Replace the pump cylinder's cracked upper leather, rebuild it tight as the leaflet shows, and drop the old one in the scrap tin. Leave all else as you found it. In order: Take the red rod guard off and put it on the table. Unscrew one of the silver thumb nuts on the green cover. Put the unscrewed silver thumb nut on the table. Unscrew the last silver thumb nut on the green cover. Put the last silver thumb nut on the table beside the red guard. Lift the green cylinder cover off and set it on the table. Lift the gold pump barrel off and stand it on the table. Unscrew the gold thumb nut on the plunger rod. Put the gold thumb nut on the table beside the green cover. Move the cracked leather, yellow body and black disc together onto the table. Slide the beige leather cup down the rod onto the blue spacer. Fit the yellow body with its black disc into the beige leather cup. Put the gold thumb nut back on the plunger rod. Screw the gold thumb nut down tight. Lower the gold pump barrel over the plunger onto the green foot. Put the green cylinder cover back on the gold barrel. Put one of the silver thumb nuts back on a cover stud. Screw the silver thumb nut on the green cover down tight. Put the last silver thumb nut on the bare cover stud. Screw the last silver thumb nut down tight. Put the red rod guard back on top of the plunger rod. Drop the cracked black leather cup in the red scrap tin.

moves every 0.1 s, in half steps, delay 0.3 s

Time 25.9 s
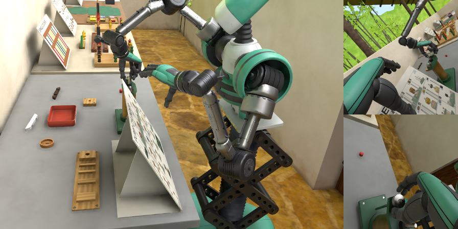C527 R464632583500600500555500583037t515521624i523573625m507573625r490540566l479540559e506554614 L497605495460580546553560440096t515512623i521394624m504394625r487393622l472396602e565654467

Ri500501500l500499501
R501498499500498500500t500504500i500497500m500495500
R500500500500494500500t500499500
R499500501500494500500t500499500m500495500e495506509
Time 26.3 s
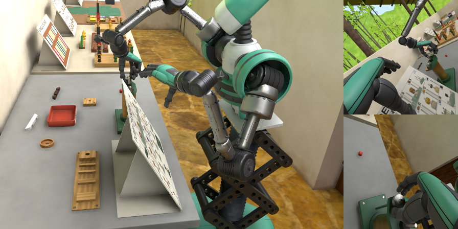C527 R463632583500600500555500583037t515521624i523573625m507573625r490540566l479540559e506554614 L497605495460580546553560440096t515512623i521394624m504394625r487393622l472396602e565654467

R501500501500494500500i500497500m500496500e493508513
R501500501500466500500i500497500
R500500500500424500500i500497500
R500498500499398501500t500505499i500499500m500498499
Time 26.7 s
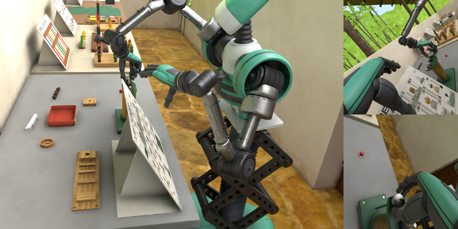C527 R463632583500600500552500585033t515521624i523570625m506567625r490540566l479539560e506555616 L497605495460580546553560440096t515512623i521394624m504394625r487393622l472396602e565654467

R500498500499392501500t502522495i499492498m499491496r500500498l500501498e520480555
R500498500499390501500t504537487i498484495m499483493r500500497l501500497e510502580
R499498501499390501500t504543480i498480492m499479490l501501497e503524602
R499498501499390501500r500500497l501501497e506538613
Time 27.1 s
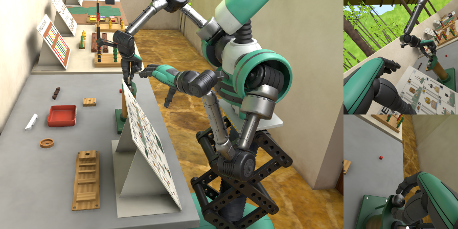C527 R463632583500600500497500600028t515523624i523567625m506565625r490540566l479539560e509551623 L497605495460580546553560440096t515512623i521394624m504394625r487393622l472396602e565654467

R499498501497392503500t503541481i497480493m499479490r500500497e516544614
R497498500497392503500t502537484i496483494m498481491l500500498
R499498499499390501500t500530489i497487496m498485494r500500497l500500498e533562611
R500498500499390501500t499522493i498490497m499489496l500500498
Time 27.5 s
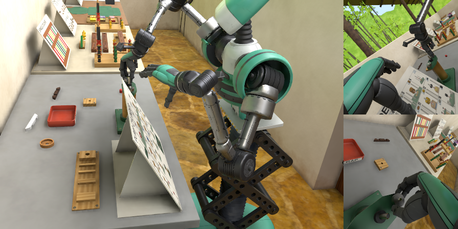C527 R463632582501600500424501565022t517527624i525564624m507563624r490540562l479540556e511558646 L497605495460580546553560440096t515512623i521394624m504394625r487393622l472396602e565654467

R501498501499390501500t498514496i500494499m501492498r500501497l500501498
R503498500499396501500t498510497i500496499m501494498l500501498
R503498500497406500500t497506498i500497499m501495498r500501498l500501498e531542546
R503498500497410500500t497504499i499497499m501496498r500501499
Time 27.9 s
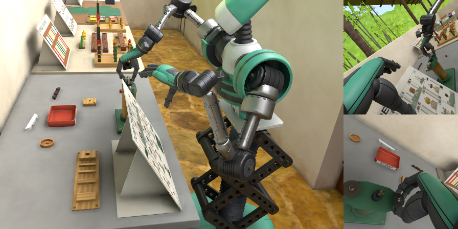C527 R463632582501600501401501488023t517526624i523565625m505563625r490540559l479540553e519571667 L497605495460580546553560440096t515512623i521394624m504394625r487393622l472396602e565654467

R503498500497412500500t498508498i499494498m500492497r500502499e502542516
R503498503499414499500t500516496i498490497m500488495r499501500l500500501e487546505
R503498503497436497500t502526492i498486496m499483493
R501498501497470497500t502529490i498484495m499482492r500501500l501500500
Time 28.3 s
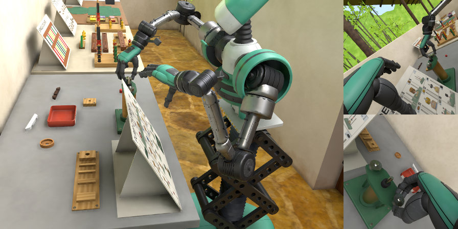C527 R463632582499600501433500426025t515526624i524567625m506565626r490541557l478541551e523580674 L497605495460580546553560440096t515512623i521394624m504394625r487393622l472396602e565654467

Rt502527490r500501499
Rt501526491i498486496m500484493l500500499
Rt501521493i498488496m500487494
Rt500510498i499494499m500494498
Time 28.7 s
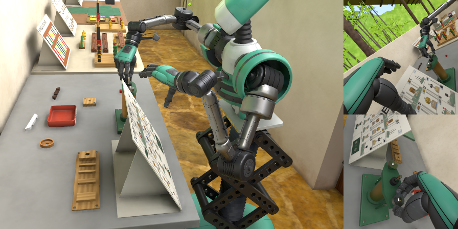C527 R463632582499600500465500406023t515527624i524566625m505564625r490543557l478541552e521584673 L497605495460580546553560440096t515512623i521394624m504394625r487393622l472396602e565654467

R503498503500506497500t500500499i500500499m499500500l501500501
R503498503500530497500t500499500i500501500m500501500r500500501
R501500501500564497500t500498500i500501500m500501500
R500500500500588497500t500498500i500501500m500501499
R500500500501594499500t500497500i500502500m500502499
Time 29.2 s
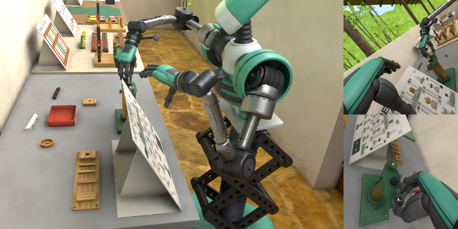C527 R463632582499600500461500408026t515526624i525568625m505566626r490543556l478541551e522583674 L497605495460580546553560440096t515512623i521394624m504394625r487393622l472396602e565654467

R500500500501594499500t500496500i499504500m501505499r500498503l500499502
R499502499501600499500r500499503l500500503
R497500500503608500500m501503500r500497504l500499504e450456437
R499500501503612500500r500498504e445446415
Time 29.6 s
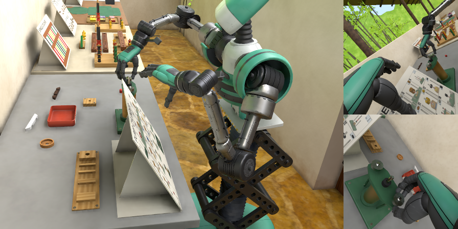C527 R464632582500600500414500448031t515524624i525570625m505569625r490543557l479541552e521580672 L497605495460580546553560440096t515512623i521394624m504394625r487393622l472396602e565654467

R500500500503614500500
R500500500503612497500r500500502l500500502
R500502500503612497500r500500502e453480401
R501502501503612497500r500500502l500500502e467470398
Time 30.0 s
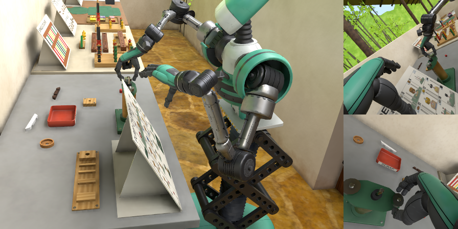C527 R463632583500600499403500525037t514521624i524573625m506573625r490540562l478540556e510570657 L497605495460580545553560440096t515512623i521394624m504394625r487393622l472396602e565654467

R503500500503612497500t501501501e483460402
R503498500503612497500r500501501e491462407
R503498500503612497500l501499501e492478418
R501498499503600497500e495488438
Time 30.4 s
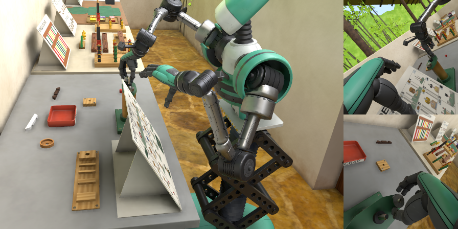C527 R463632583500600499453501588037t514521624i524573625m506573625r490539565l478540558e503564637 L497605495460580545553560440096t515512623i521394624m504394625r487393622l472396602e564654467

R503500500501582496500e503484448
R504502498501572496500e523456429
R501498499499550499500e528454433
R499494499499522501500t500501499
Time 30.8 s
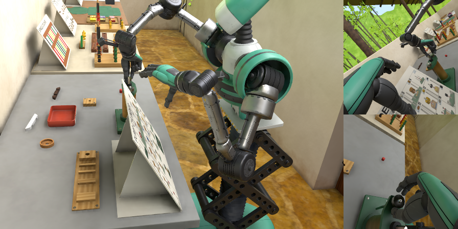C527 R463632583500600500528500596037t515521625i524573625m506573625r490540566l479539559e503560623 L497605495460580545553560440096t515512623i521394624m504394625r487393622l472396602e565654467

hold
hold
hold
hold
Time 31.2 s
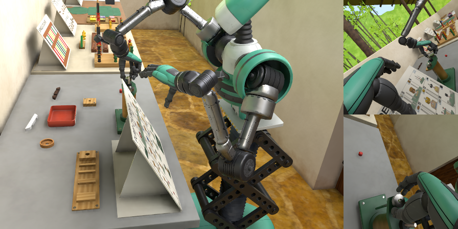C527 R464632583500600500555500583036t515522624i524573625m506573625r490540566l479539559e506554614 L497605495460580546553560440096t515512623i521394624m504394625r487393622l472396602e565654467

hold
R503498500
hold
hold
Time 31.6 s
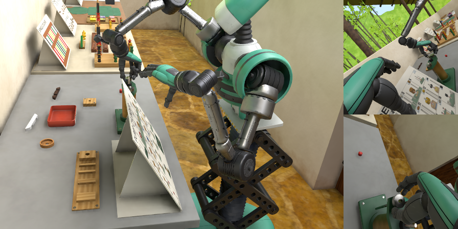C527 R463632583500600500555500583036t515521624i524573625m506573625r490540566l479539559e506554614 L497605495460580546553560440096t515512623i521394624m504394625r487393622l472396602e565654467

R500500500500498500500t500499500i500499500m500499500
R501500499500494500500i500495500m500496500
R501500499500492500500m500496500e497504509
R500498500500486500500i500495500m500496500e496504513
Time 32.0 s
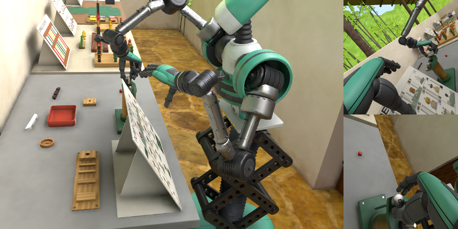C527 R463632583500600500555500584036t515521624i524573625m506573625r490540566l479539559e506554614 L497605495460580546553560440096t515512623i521394624m504394625r487393622l472396602e565654467

R500500503499452501500t500501500i500499500m501500500
R499500501499412501500t501512498i499495498m500495498r500500499l500500499
R501498499499394501500t500501500i500498500m500498500r500500501l500500501
R503498500500390503500t500505500i500497500m500498500r500500501l501500500e516488562
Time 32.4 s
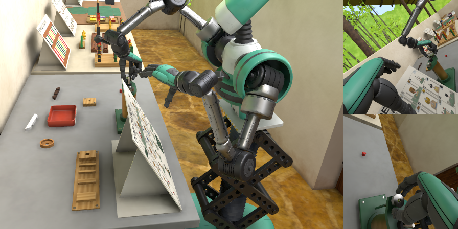C527 R463632583500600500538500592032t515521624i524567625m506568625r490540566l479539559e507553617 L497605495460580546553560440096t515512623i521394624m504394625r487393622l472396602e565654467

R501498501500390503500t501522494i499489497m500492497r500500498l500500498e506512590
R499498501499390501500t504538485i497480493m499484493e505530606
R497498500499390501500t504541481i497477491m499482491r500500497l500500497e508544612
R500498500499390501500t504541481i497476491m499481492r500500497l501501497
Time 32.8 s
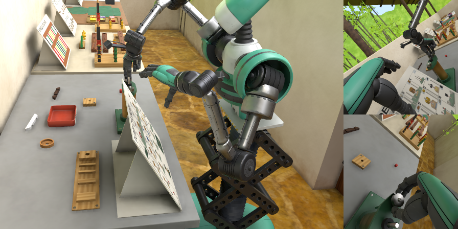C527 R464632582500600500459500591025t516525624i524566625m506565624r490540566l479539559e510552630 L497605495460580546553561440096t515512623i521394624m504394625r487393622l472396602e565654467

R500498500499390501500t504538483i497477491m500483493r500500497e531552614
R500496500499390501500t504533487i495481494m500485495r500500497l501501498
R501498499499390501500t504526491i495485495m500489496r500500497l500500498
R501498499497392500500t504518495i496489496m499492497l500500498
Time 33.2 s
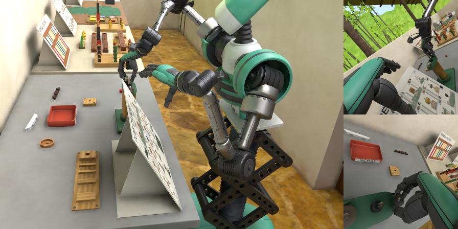C527 R463632582501600501405501531022t514527624i527564625m506564624r490540561l479540555e513561654 L497605495460580546553560440096t515512623i521394624m504394625r487393622l472396602e565654467

R503498500497398500500t503512497i498491497m499495498r500501497l500500498
R504498498497404500500t502508499i498493498m500497499l500501498
R504498498497408500500t501505499i498493498m500498499
R504498501496410499500r499501499e496542510
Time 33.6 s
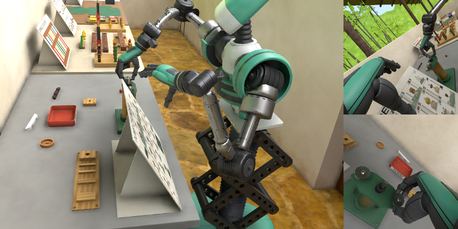C527 R463632582500600501411501454024t516526624i524566626m506564625r490540558l479540553e522574671 L497605495460580546553560440096t515512623i521394624m504394625r487393622l472396602e565654467

R504496501496420499500t501508498i499491498m500496499e486546503
R504496501497452500500t502514497i498488497m500493498r500502499
R506498500499484499500t502520494i498485495m500490496
Ri498485495
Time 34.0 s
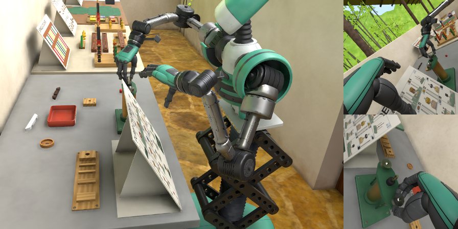C527 R463632582499600500458500409025t515526624i524566626m506565625r490541557l478541551e521583673 L497605495460580546553560440096t515512623i521394624m504394625r487393622l472396602e565654467

Rt502517495
Rt502511497i498490497m500494498
R504498501500504497500t501503499i499497499m500498499
R504498501500514497500t500499500i500501500m500501500
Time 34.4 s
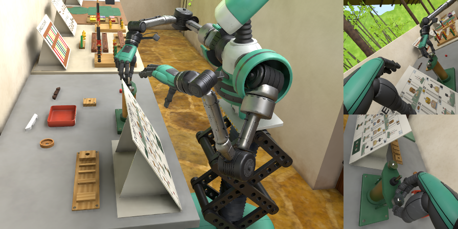C527 R463632582499600500465500406023t515527624i524566626m506565625r490543556l478541551e521584673 L497605495460580546553560440096t515512623i521394624m504394625r487393622l472396602e565654467

R504498501500548497500t500499500i500501500m500501500
R503500500500578497500t501498500i500502500m500502500
R501500501500594497500t501497500i500502500m500501500
R499500501501598499500t500496500i499504499m500503499e487470482
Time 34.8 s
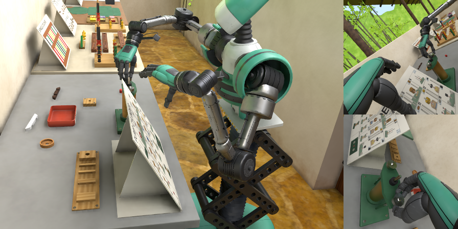C527 R464632582499600500451500413027t515525624i524568626m505567625r490543556l478541551e522584674 L497605495460580546553560440096t515512623i521394624m504394625r487393622l472396602e565654467

R499500501501600499500t500498500i499503500
R499500499501606499500
R499500499501610499500i500502500m500501500r500498503l500500502e447450425
R500500500503612500500i500501500r500497504l500499503
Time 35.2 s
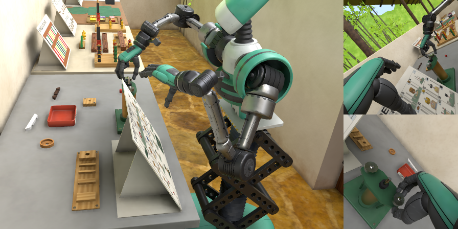C527 R464632582501600500406501466034t515522624i524572625m505571625r490543556l478541551e520579671 L497605495460580546553560440096t515512623i521394624m504394625r487393622l472396602e565654467

R499500501504614498500i501500500m501501501r500498506l501497504e446458400
R500502500503612497500i500499500l500498505
R501500501503612497500r500500502e460478402
R503500500503612497500r500500502l500501503e478458397
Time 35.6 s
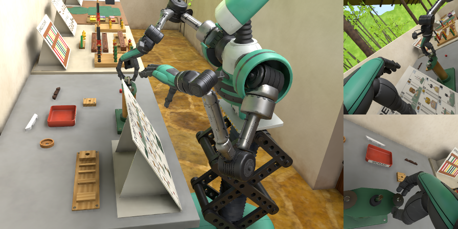C527 R463632582500600499412501547036t515522624i524573626m506572625r490540560l479540554e508570653 L497605495460580545553560440096t515512623i521394624m504394625r487393622l472396602e565654467

R503500500503612497500r500500502l501500502e488460404
R503498500503612497500t500500501e493472414
R503498500503604497500r500500502e498480432
R501498499501590496500e497492451
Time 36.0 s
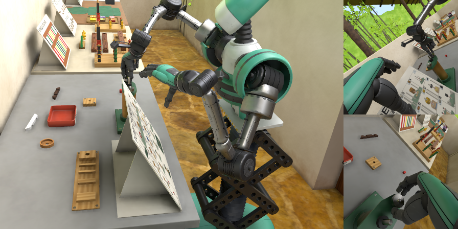C527 R463632583499600499475501597036t515521624i523572626m506572626r490540564l479539559e503563634 L497605495460580545553560440096t515512623i521394624m504394625r487393622l472396602e565654467

R504502498501578496500e514470439
R503502500500560497500e530450427
R500496497499532501500e524464451
Rt500501499
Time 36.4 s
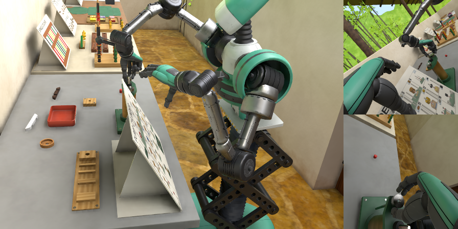C527 R464632583501600500543499590037t515521625i523572626m506572626r491540566l479539559e504558620 L497605495460580545553560440096t515512623i521394624m504394625r487393622l472396602e565654467

hold
hold
hold
R500498500500498500500t500501500i500498500m500498500
